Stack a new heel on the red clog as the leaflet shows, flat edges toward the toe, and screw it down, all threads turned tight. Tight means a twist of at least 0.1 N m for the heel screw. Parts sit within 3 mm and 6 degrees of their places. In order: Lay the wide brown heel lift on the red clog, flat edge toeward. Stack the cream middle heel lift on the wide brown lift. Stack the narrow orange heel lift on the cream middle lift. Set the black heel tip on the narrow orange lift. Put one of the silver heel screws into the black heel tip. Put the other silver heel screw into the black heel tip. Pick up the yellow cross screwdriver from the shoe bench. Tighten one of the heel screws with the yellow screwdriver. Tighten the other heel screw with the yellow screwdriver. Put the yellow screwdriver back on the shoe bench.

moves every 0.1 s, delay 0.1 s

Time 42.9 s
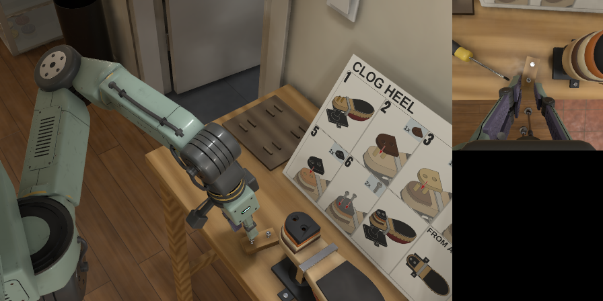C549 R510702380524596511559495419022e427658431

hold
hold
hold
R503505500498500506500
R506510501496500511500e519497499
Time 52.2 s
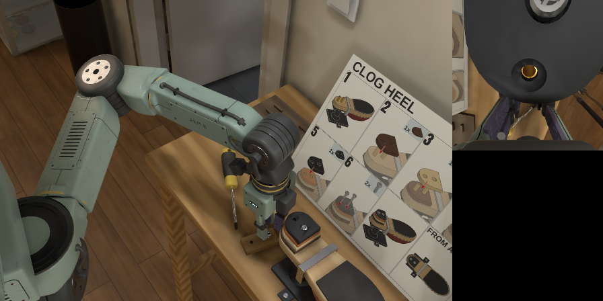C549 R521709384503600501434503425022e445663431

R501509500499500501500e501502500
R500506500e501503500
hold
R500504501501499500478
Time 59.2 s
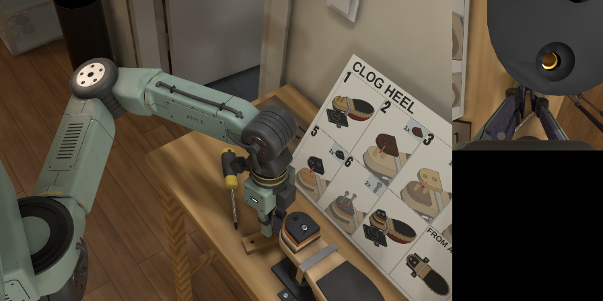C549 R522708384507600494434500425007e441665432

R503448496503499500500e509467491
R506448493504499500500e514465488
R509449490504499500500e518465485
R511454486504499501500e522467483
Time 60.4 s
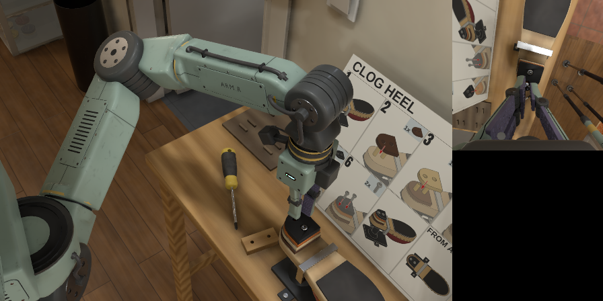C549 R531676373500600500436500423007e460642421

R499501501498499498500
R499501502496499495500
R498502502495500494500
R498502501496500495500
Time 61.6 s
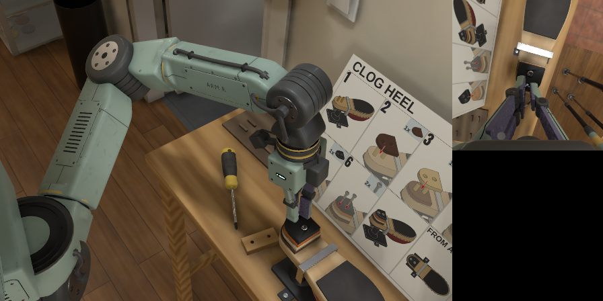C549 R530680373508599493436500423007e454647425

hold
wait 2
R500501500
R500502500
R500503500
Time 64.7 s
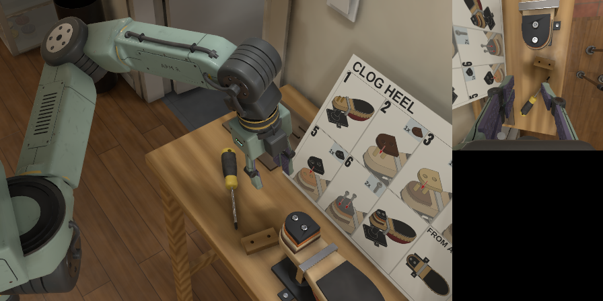C549 R516677396520597512417523450046e428643430

R471527547512519501500e451526502
R472531546511519503500e455529499
R473532543509518505500e458527496
R476529537508515505500
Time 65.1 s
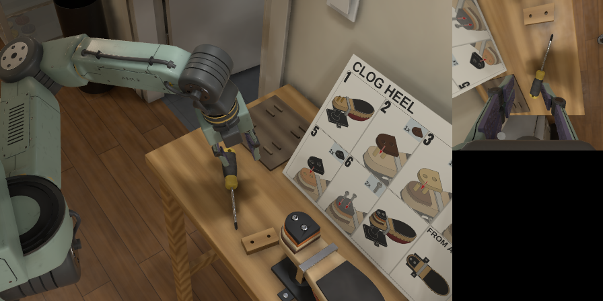C549 R505689413522596520407526476046e412652430

R481523529506511504500
R489515518504507503500
R495507508
hold
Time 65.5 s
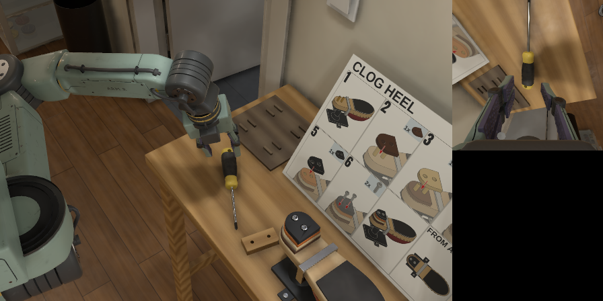C549 R498697424520595524403522492046e400661428

hold
R502503503493501502500
R504508508484502504500
R505512513476502506500
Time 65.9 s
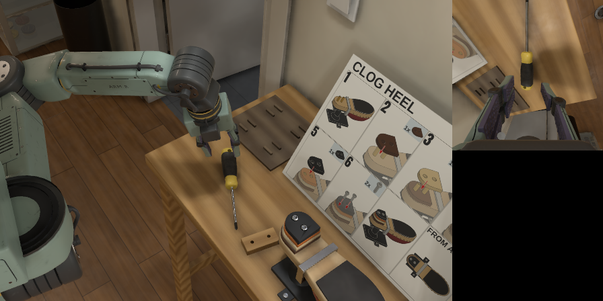C549 R498698425518597517402520492046e400662428

R506514515471502508500
R507516515469503508500e524507507
R506517513471503507500e524500506
R504518506481501505500e519507504
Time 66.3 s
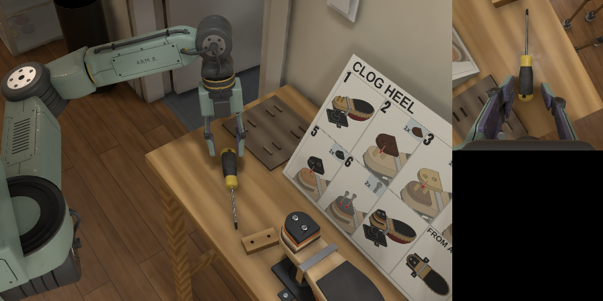C549 R501705432508596473401505490046e409668431

R503521499488500503500e512515502
R502522494495500501500e503514500
R501519493499500500483
R500511495
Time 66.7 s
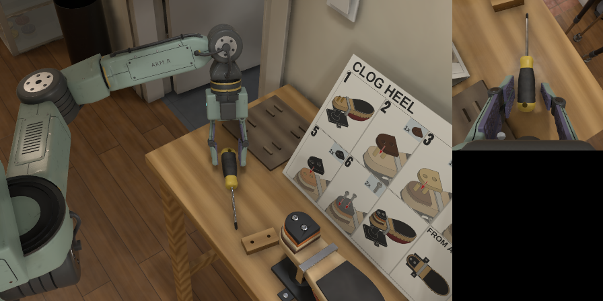C549 R502714431504590457400500491046e414672432

R500504498
hold
hold
hold
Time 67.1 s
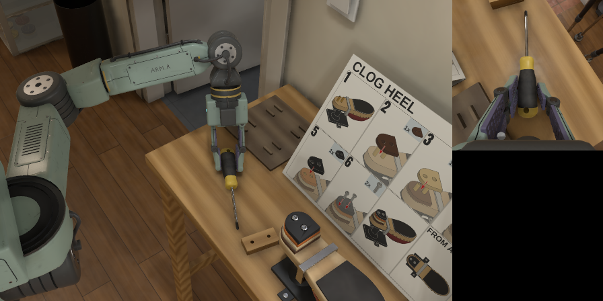C549 R502716430504591458400500490033e413674431

R500500500500500500495
hold
hold
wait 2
R501489499503501500500
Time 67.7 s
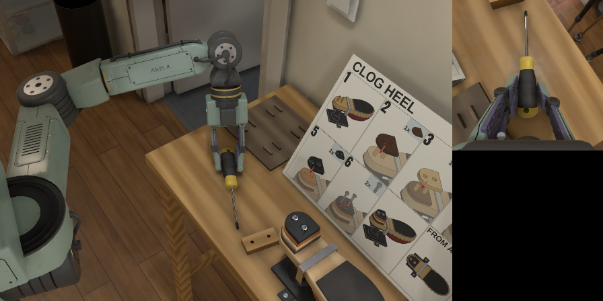C549 R502716430504591458400500490033e413674431

R504477497508501499500
R508464494516502497500
R512456491523503496500e500456499
R516452489530504496500
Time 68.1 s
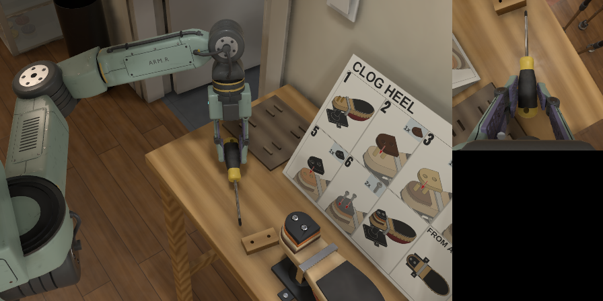C549 R504704428506597475400504493033e414668432

R518454487535504495500
R519459486536504495500
R519464486537504497500e522446489
R519469486537504498500e530446485
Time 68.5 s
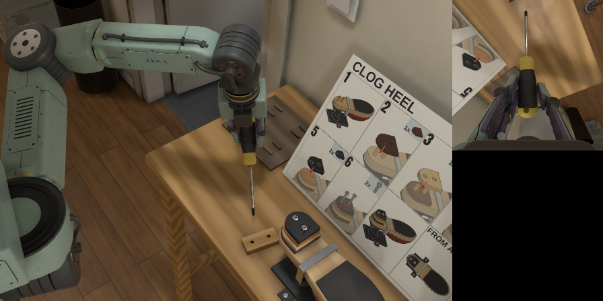C549 R512685423511596527401511503033e418645430

R519476487537504498500e537456484
R519484488538504499500e548473487
R519492488537503499500e556479485
R517503489531502500500
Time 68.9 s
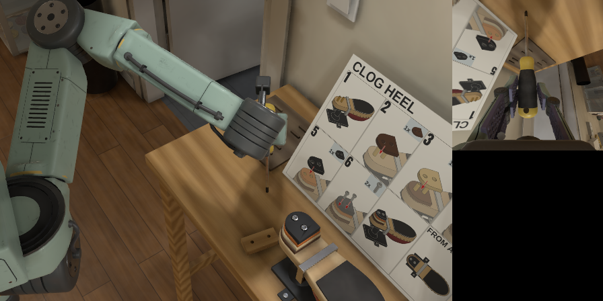C549 R521676418515566574401506514033e435626424

R513510491526501500500
R508514495516501500500
R504515498506501500500
R500511500501500500500
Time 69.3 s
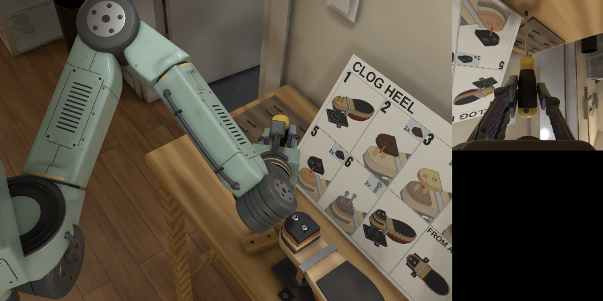C549 R526681415516539591401501517033e456621417

R500506500499500501500
R500502501493500502500
R500502502485500503500
R500502503478500504500
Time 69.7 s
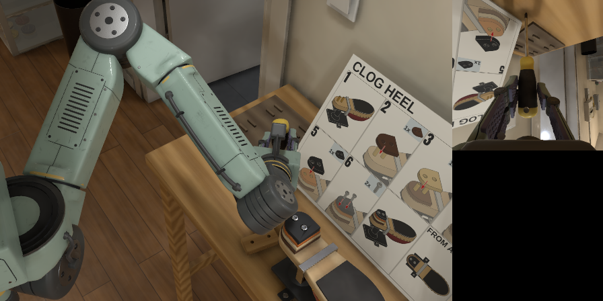C549 R526682415515547587401500517033e454623419

R501502504474500505500
R501502504472501505500
R501502505470501506500e474519513
R501502505469500506500e480521512
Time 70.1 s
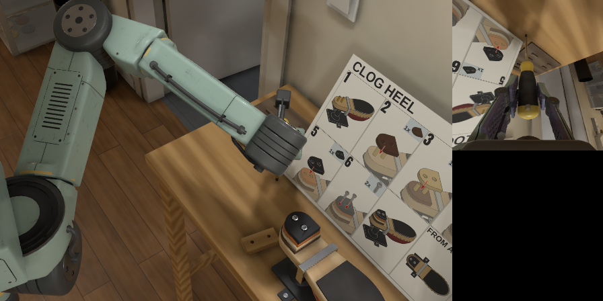C549 R526681416511574566401500517032e445628424

R500502505469500506500e485517509
R500503505470501506500e490516508
R500503504472501506500e497520508
R500504503476500505500e502520507
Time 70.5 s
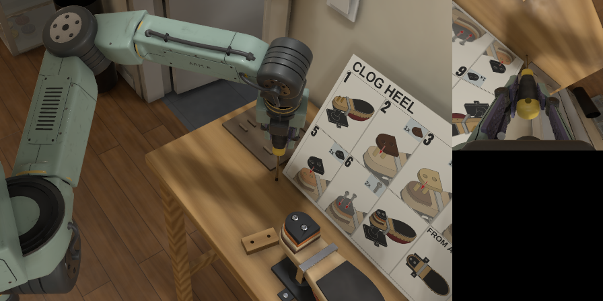C549 R527680418506596529401501517032e438635427

R500505503481500504508e503516505
R500505502489500503507
R500505501495500502500
hold
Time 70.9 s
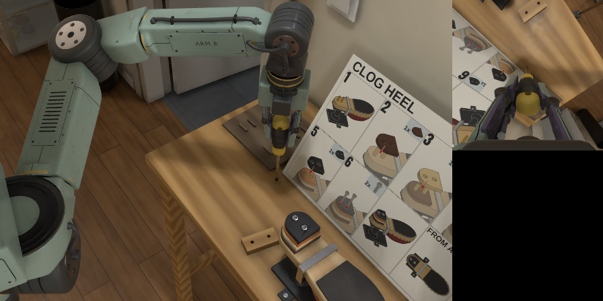C549 R527680419502600507401501517032e439640429

hold
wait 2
R500505501498500501500
R500505501497500501500
R500505500496500501500
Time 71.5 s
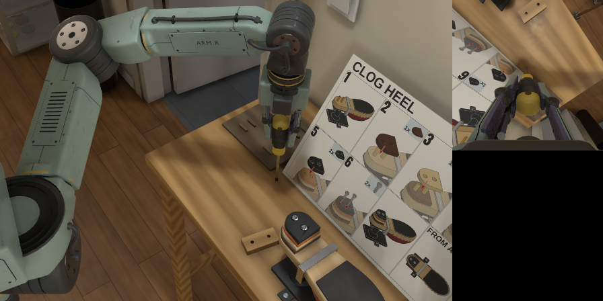C549 R527680419502600506401501517032e439641429

R500505500496500501500
hold
hold
R500505500497500501500
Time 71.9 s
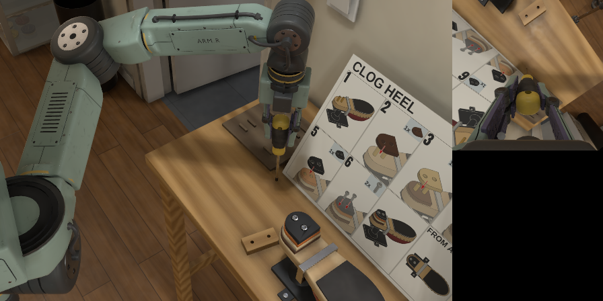C549 R527680419501600503401501517032e439642430

R500503500
R500493500497499501500
R500480498498496500490
R501468491500481497500e499478493
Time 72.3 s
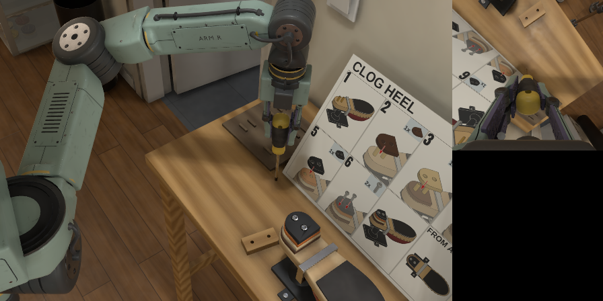C549 R527678419501600500401501515032e440642430

R502464484502464494500e494470490
R503466479501455493500e492468488
R503470478499451491500e491469487
R503472478498449490500e495482492
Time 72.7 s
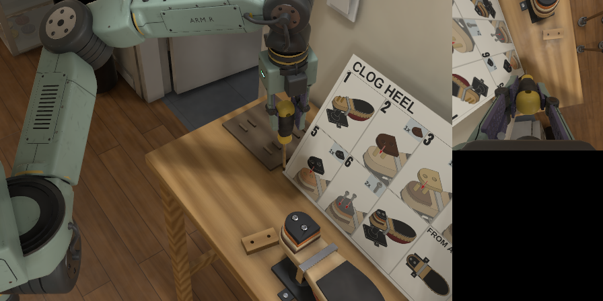C549 R528662411510599505412511453031e437627424

R503473478497450490500e501494497
R504474478495450490500e503493496
R504475478493449490500e506493495
R503477477492449491500e507491494
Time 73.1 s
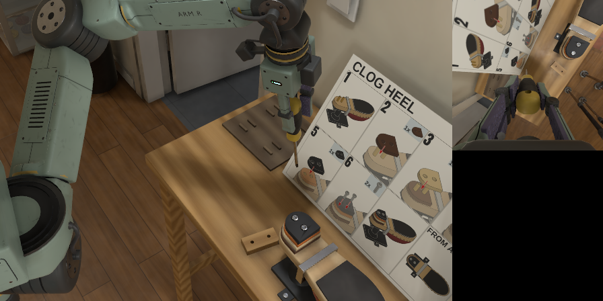C549 R530652403518598510461516409031e438624423

R503480477491450493500e510491494
R503483478489451494500e513493494
R503485478488450495500e513491492
R502488478489450498500e517492492
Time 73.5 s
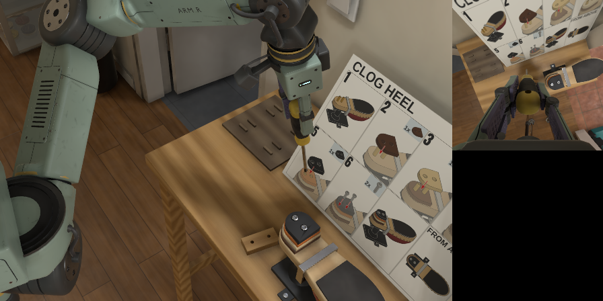C549 R531643393521597511536503407031e442621420

R502490477489450499500e518492491
R503493478489450501500e519493491
R502494478489449502500e523497492
R502495478490450503500e520496491
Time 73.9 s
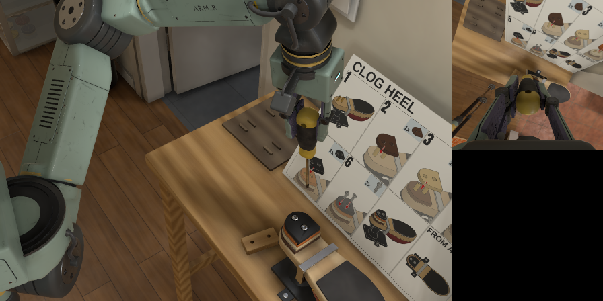C549 R532639383513599508590491458031e450617416

R502496478491451504500e519495489
R502496479493452505500e516491487
R502497481495457505500e514493489
R502504487497470503500e509498495
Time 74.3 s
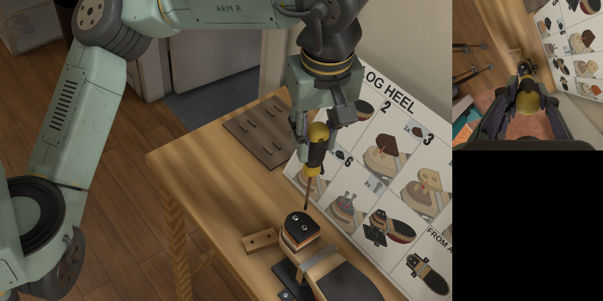C549 R533637374503600502595496530031e458614412

R501511492499482502500
R500509497499492501500
R500503499
hold
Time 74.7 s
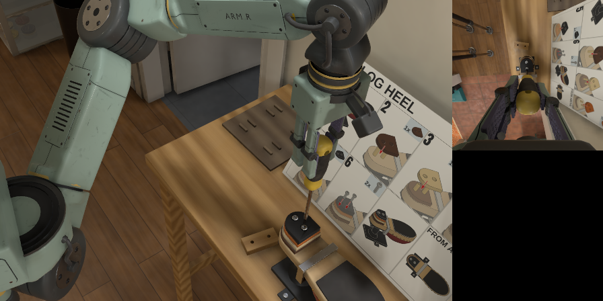C549 R534641370500600500586500552031e461614410

hold
R500503499
R501506499
R501506499
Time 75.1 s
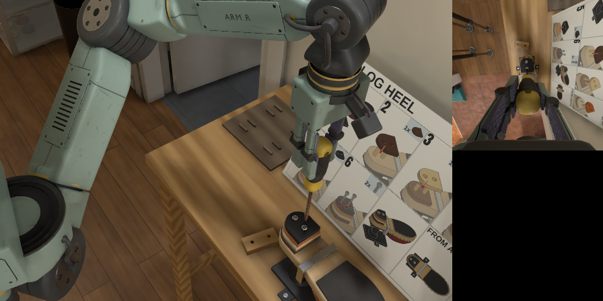C549 R534641370500600500586500552031e460614411

R500505500
R500504500
R500504500500502500500
R501503500500511500500
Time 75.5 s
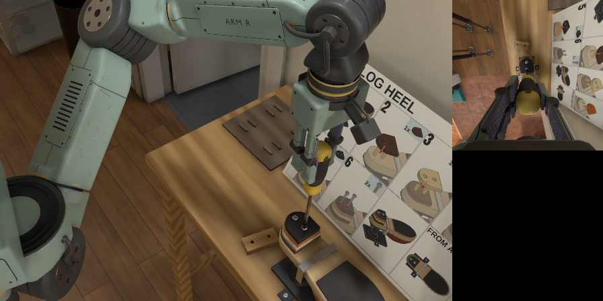C549 R534643370500600500586500551031e461615411

R502503500500524500500
R503503500500539501500e513517506
R503503499500550500500
R502503499500554500500e517521505
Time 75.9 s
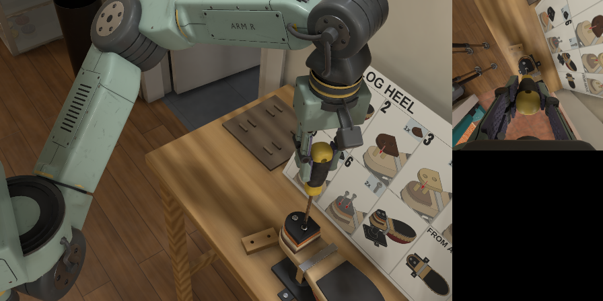C549 R535644370501600501600499499031e466622414

R502503499500555501500e511514502
R502503499500556501500e506506500
R502503498500557501500e503502500
R501503498500556501500e502501500
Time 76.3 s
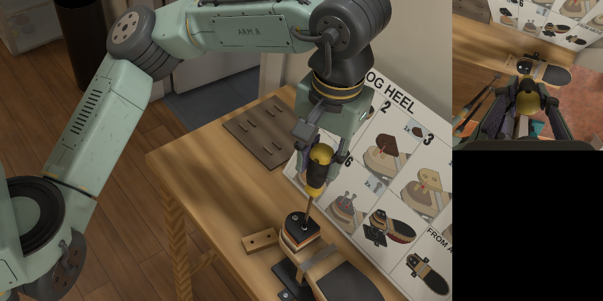C549 R536644369501600500574499433031e469625414

R500503498501556501500e502501499
R500503498501557501500e502501499
R499503498501556501500e501500499
R498503498501556501500e500500500
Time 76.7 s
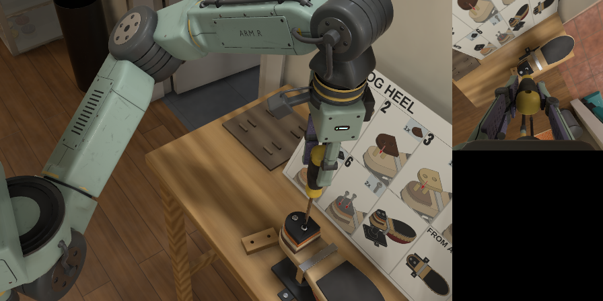C549 R536644368501600500499500400031e470625414

R498503499501556500500e500500500
R498503500501555501500e500501501
R498503500501556501500e500501501
R497503500502557500500e499500501
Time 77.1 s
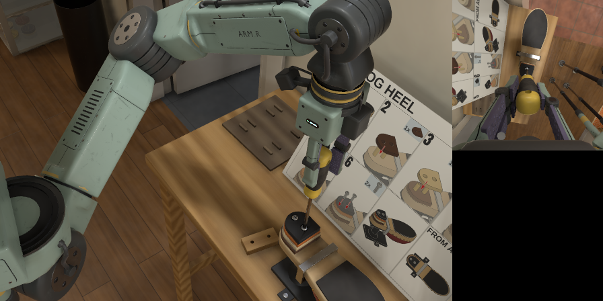C549 R535644367500600499425500434031e470625414

R497503501501556500500e497500501
R498503502501556500500e497500501
R499503502501557500500e498500501
R499503502501556500500e498500502
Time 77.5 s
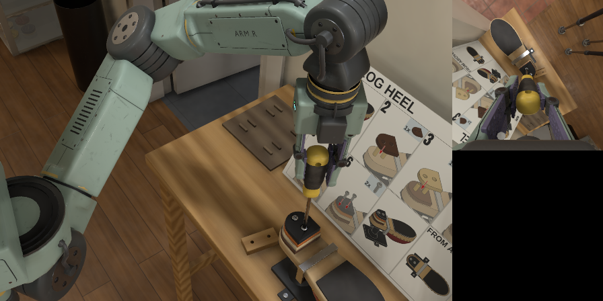C549 R533644367500600499401500512031e469625414

R499503503501555499500e497500502
R499503504501557499500e496500502
R500503504501555499500e497501502
R501503503501556500500e498501502
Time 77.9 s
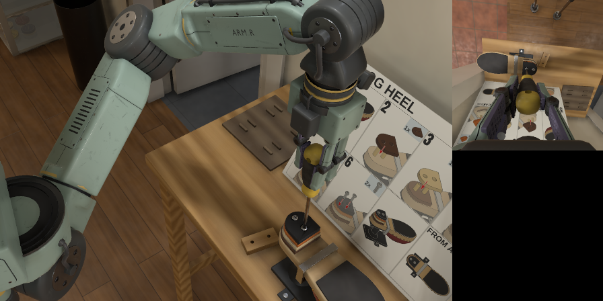C549 R533644368500600500442500582031e468625415

R502503503501556500500e498500501
R502503503500556500500e498501501
R502503503500553499500e498502502
R502503502500533499500
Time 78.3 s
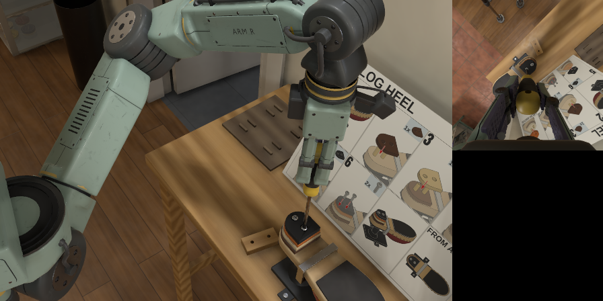C549 R533644369500600500530500595031e468625415

Re499501501
R501502500500502500500
hold
hold
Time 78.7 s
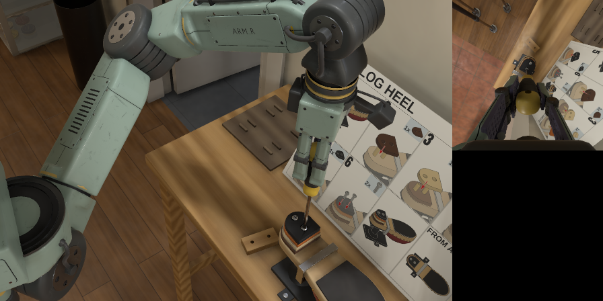C549 R533644369500600500540500592031e468625415

R500498501
R500494500500496500500e495492498
R499494499500476500500e488482495
R498496497500454499500e483476493
